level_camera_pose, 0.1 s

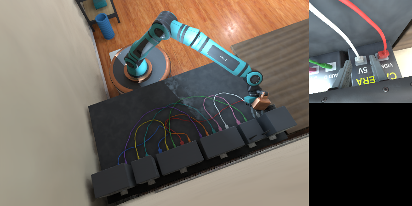R 484 1081 357, 25 65 -72, 95 0 33, 40. Camera 1133, -10 92 38, 99 11 0
R621770339525565428595500533040

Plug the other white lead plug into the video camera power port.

R619765342524565427595501532040
